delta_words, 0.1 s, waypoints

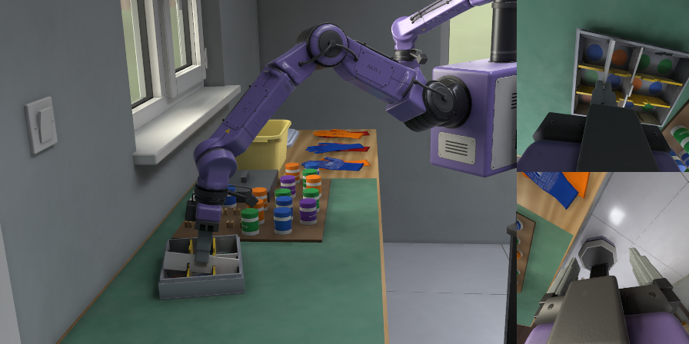R 448 363 2032, 0 100 0, 83 0 56, 94. L -145 537 1250, -20 98 -2, -7 1 100, 3. Base. Camera 604, -1 28 96, 100 5 0

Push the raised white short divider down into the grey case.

R right 0 L up 16 tipaway 0 close 3 B500500500
